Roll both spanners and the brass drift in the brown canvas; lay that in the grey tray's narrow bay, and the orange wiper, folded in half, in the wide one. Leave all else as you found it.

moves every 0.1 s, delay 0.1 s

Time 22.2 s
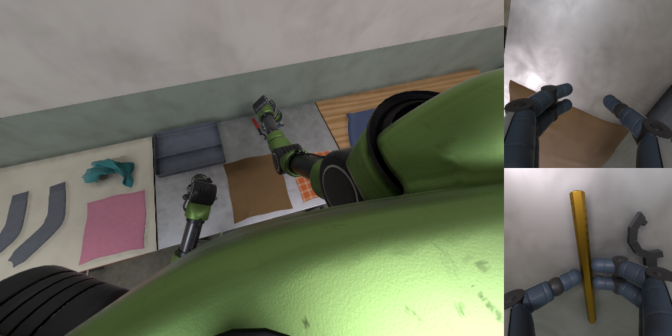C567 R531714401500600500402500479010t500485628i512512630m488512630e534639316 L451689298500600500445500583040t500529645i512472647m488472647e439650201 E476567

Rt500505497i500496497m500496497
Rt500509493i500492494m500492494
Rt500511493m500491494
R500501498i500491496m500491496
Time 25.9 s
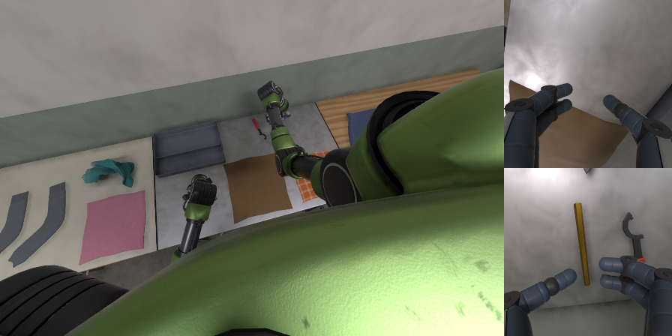C567 R536697402500600500402500480026t500478630i512521631m488521631e537640314 L451689298500600500445500583040t500529645i512472647m488472647e439650201 E476567

R507535499
R505534499
R503530499
R501526499
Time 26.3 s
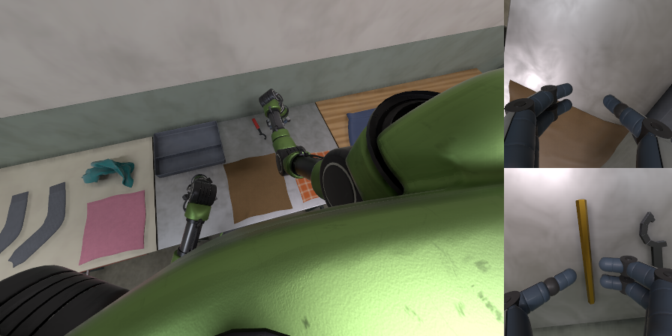C567 R538708402500600499402500480026t500478630i512521631m488521631e537640315 L451689298500600500445500583040t500529645i512472647m488472647e439650201 E476567

R501522499
R500515499
hold
hold
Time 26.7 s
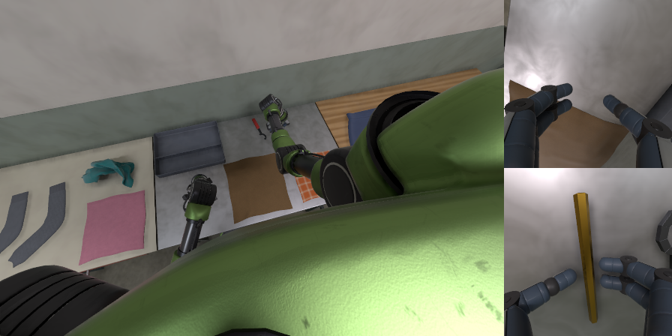C567 R538714402500600500402500480025t500479629i512521631m488521631e537639316 L451689298500600500445500583040t500529645i512472647m488472647e439650201 E476567

hold
R500502498500500500500t500499501
hold
Rt500504501i500495500m500495500
hold
Ri500495500m500495500
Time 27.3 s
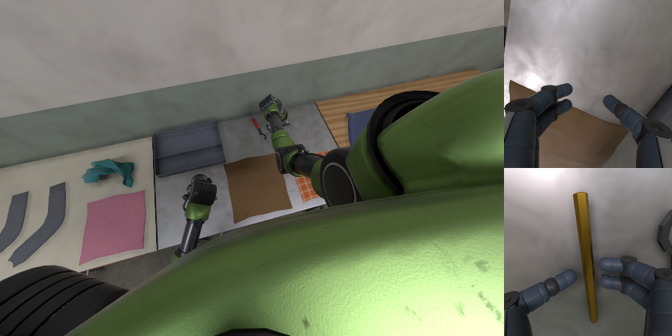C567 R538714402500600500402500480024t500479629i512520631m488520631e537639316 L451689298500600500445500583040t500529645i512472647m488472647e439650201 E476567

Rt500504501i500495500m500495500
Rt500504501i500495500m500495500
Rt500504501i500495500m500495500
Rt500504501i500495500m500495500
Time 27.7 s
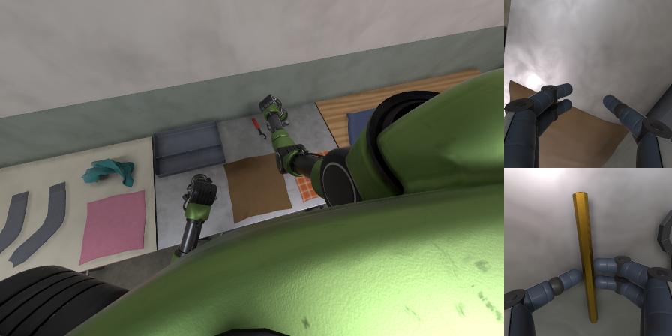C567 R538714403500600500402500480013t500485629i512514631m488514631e537639316 L451689298500600500445500583040t500529645i512472647m488472647e439650201 E476567

Rt500500501i500499499m500499499
Rt500504497i500496497m500496497
R499502498t500509494i500493495m500492495
Rt500513491i500490494m500490494
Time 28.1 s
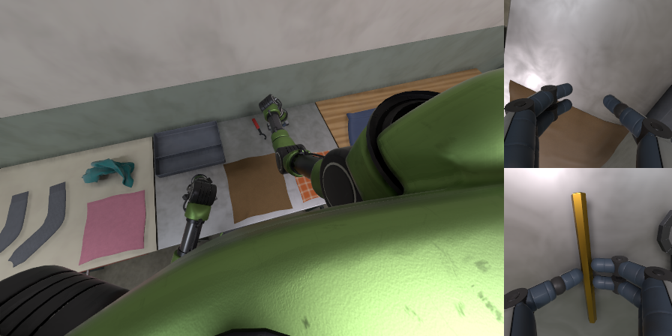C567 R538714402500600500402500480008t500487628i512512630m488512630e537639316 L451689298500600500445500583040t500529645i512472647m488472647e439650201 E476567

Rt500511493i500491495
R500498499
R500494499
R500490499
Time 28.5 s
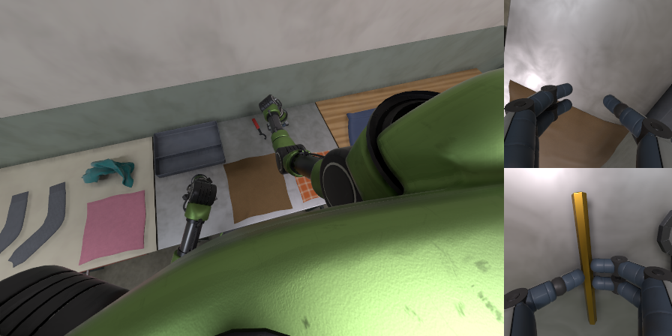C567 R538714402500600500402500480007t500488627i512511630m488511630e537639316 L451689298500600500445500583040t500529645i512472647m488472647e439650201 E476567

R500486499
R500481499
R500474499
R500470499
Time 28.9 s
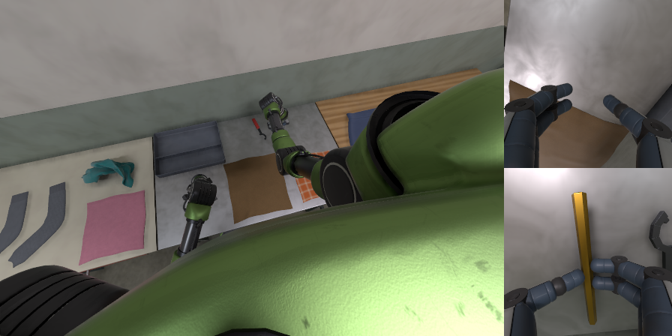C567 R538709402500600500402500480007t500488627i512511630m488511630e537640314 L451689297500600500445500583040t500529645i512472647m488472647e439650201 E476567

R500471499
R500477499
hold
R500493499
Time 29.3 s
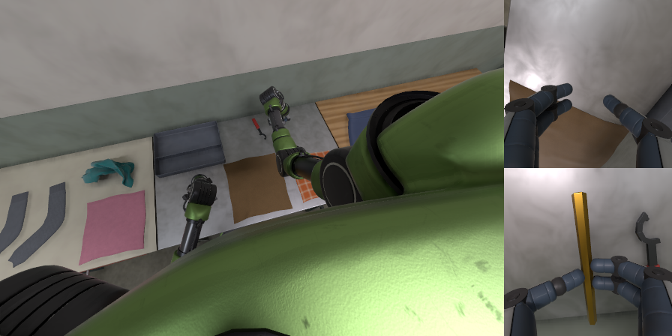C567 R538701402500600500402500480007t500488627i512511630m488511630e537640314 L451689297500600500445500583040t500529645i512472647m488472647e439650201 E476567

hold
hold
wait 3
R497495489500496500500
R494491479500491500500
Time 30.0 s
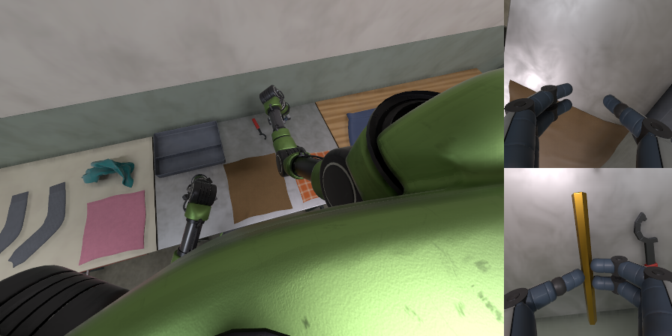C567 R538701402500600500402500480007t500488627i512511630m488511630e537640313 L451689298500600500445500583040t500529645i512472647m488472647e439650201 E476567

R491487464500485500500
R489484454500480500500
R487486447500478500500
R486489445500476500500t500510495i500491495
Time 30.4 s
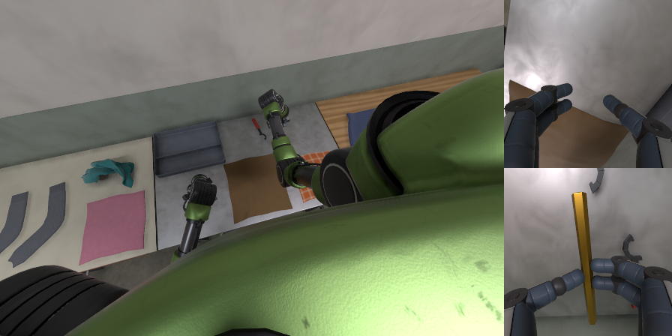C567 R535697391500600500407500464007t500488627i512511630m488511630e539647298 L451689297500600500445500583040t500529645i512472647m488472647e439650201 E476567

R486494444500476500500
R487497445500476500500
R487500444500476500500
R486500445500476500500
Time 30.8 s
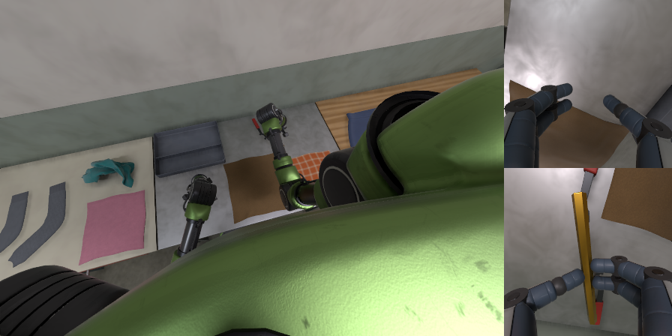C567 R531695375500600500418500443007t500488627i512511630m488511630e541651283 L451689298500600500445500583040t500529645i512472647m488472647e439650201 E476567

R486501444500476500500
R486501445500476500500
R487501444499476500500
R487501445499476500500
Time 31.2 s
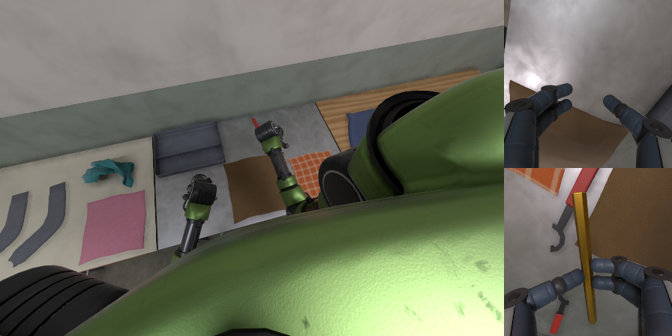C567 R526695355501600501440501420007t500488628i512511630m488511630e549652260 L451689298500600500445500583040t500529645i512472647m488472647e439650201 E476567

R487501445499476501500
R486501445500476501500
R486501444500476501500
R486501444500476501500
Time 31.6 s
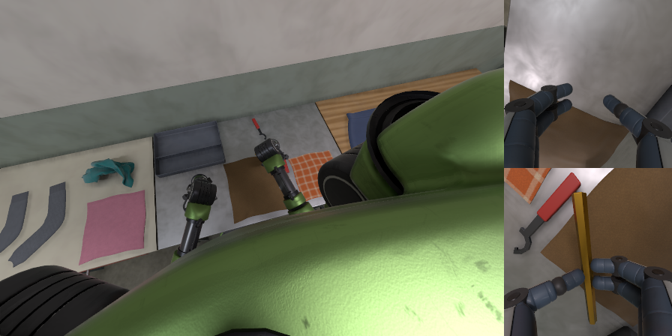C567 R521696338501600500464501407007t500488628i512511630m488511630e560649246 L451689298500600500445500583040t500529645i512472647m488472647e439650201 E476567

R487501444499476500500
R487501445499476500500
R487501445499476500500
R486501445499476501500
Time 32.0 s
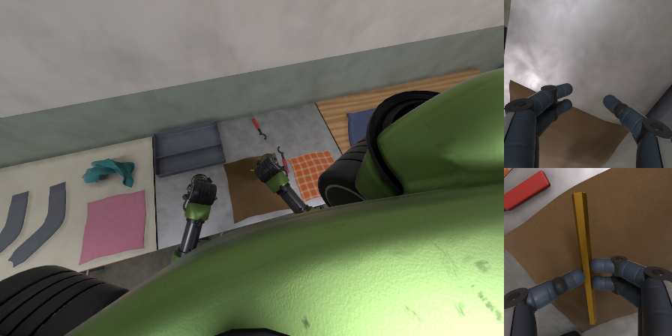C567 R517696320501600500490501400007t500488628i512511630m488511630e576643239 L451689298500600500445500583040t500529645i512472647m488472647e439650202 E476567

R487503447499476501500
R488507450499477501500
R491517461500483501500
R493527473500489501500
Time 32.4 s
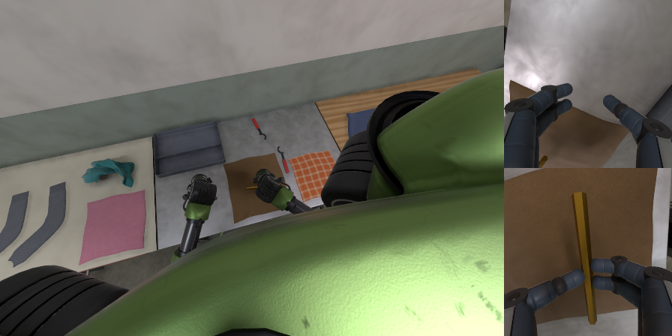C567 R512698303501600500517500402007t500488628i512511630m488511630e592637246 L451689298500600500445500583040t500529645i512472647m488472647e439650202 E476567

R496534486
R498534493
R499528498499500500500
R500522499
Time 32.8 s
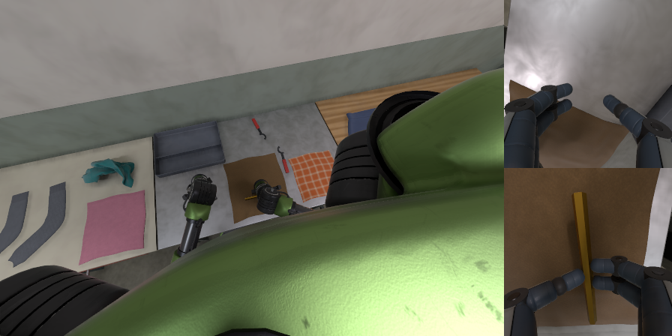C567 R511707298500600501524501403007t500488628i512511630m488511630e594637250 L451689298500600500445500583040t500529645i512472647m488472647e438650201 E476567

R500513500
R500507499
hold
hold
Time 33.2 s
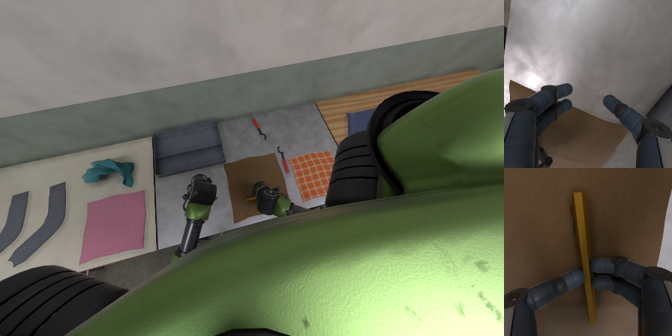C567 R511713298500600500523500403007t500488628i512511630m488511630e593638250 L451689298500600500445500583040t500529645i512472647m488472647e439650202 E476567

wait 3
R500499500
R499500501
hold
hold
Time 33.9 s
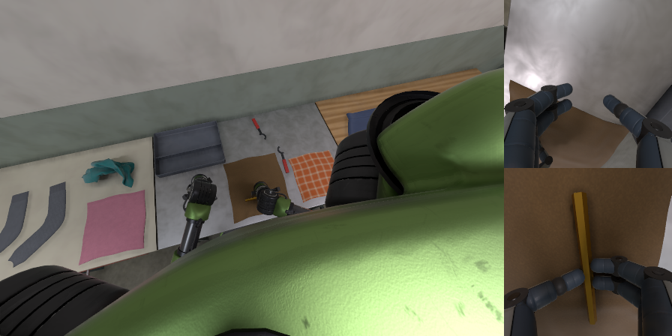C567 R511713298500600500523500403007t500488628i512511630m488511630e593638250 L451689298500600500445500583040t500529645i512472647m488472647e439650202 E476567

R500499500
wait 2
Rt500507496i500493496m500492496
Rt500502499i500497499m500497499
Rt500499500i500501500m500501500
Rt500498500i500502500m500502500
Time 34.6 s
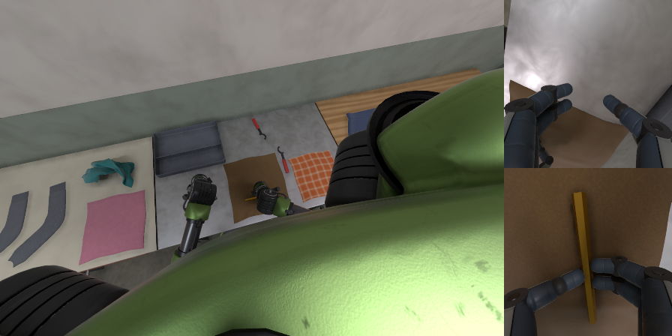C567 R511713298500600500523500403008t500487628i512512630m488512630e593638249 L451689298500600500445500583040t500529645i512472647m488472647e439650202 E476567

Rt500497500i500504500m500503500
Rt500496500i500505500m500505500
Rt500491501i500510500m500510500
Rt500492501m500509500
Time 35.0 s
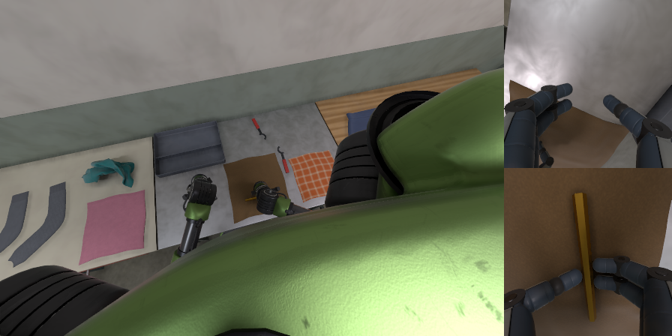C567 R511713298500600500523500403016t500483628i512516630m488515630e593638249 L451689298500600500445500583040t500529645i512472647m488472647e439650202 E476567

Rt500493501i500507500m500507500
hold
R500499500
R500492499
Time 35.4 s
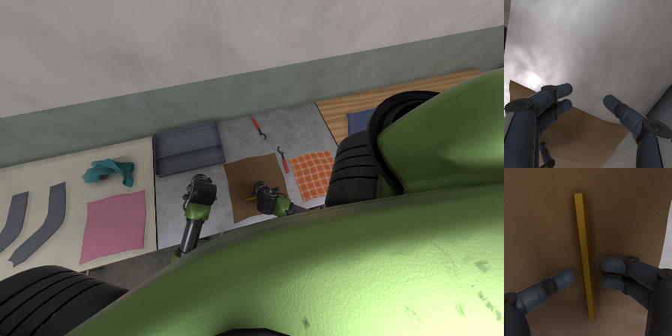C567 R511713298500600500523500403031t500476629i512524630m488523630e593638249 L451689298500600500445500583040t500529645i512472647m488472647e439650202 E476567

R500483499
R500469499
R500460501500501500500
R505457507500506500500
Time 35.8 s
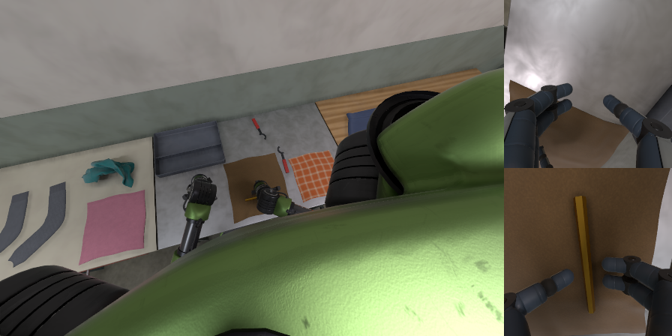C567 R511707298500600500523500403032t500475629i512524630m488524630e594637249 L451689298500600500445500583040t500529645i512472647m488472647e439650202 E476567

R511462515500514500500
R519474524500524500500
R524486531500531500500
R528494536500536499500
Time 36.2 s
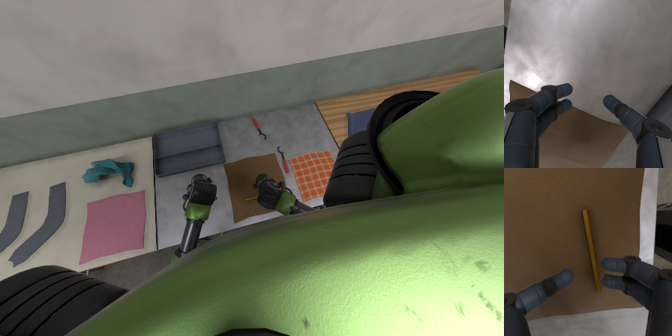C567 R514696302500600500511500401032t500475629i512524630m488524630e592637244 L451689298500600500445500583040t500529645i512472647m488472647e439650202 E476567

R529498538500538499500
R530499539501539499500
R530500539501539499500
R530500540501538499500
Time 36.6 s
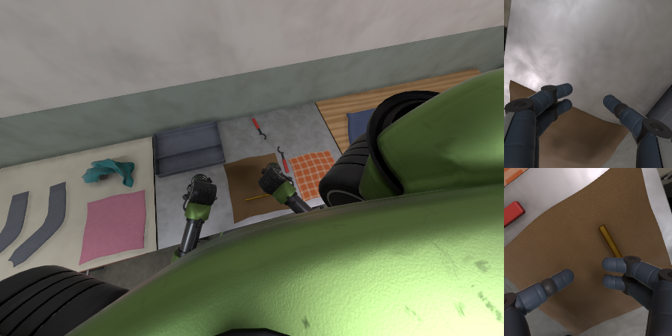C567 R524695315499600499465499406032t500475629i512524630m488524630e574642235 L451689298500600500445500583040t500529645i512472647m488472647e439650202 E476567

R530500540500538499500
R530500540500538499500
R530500539500539499500
R530500539501539499500
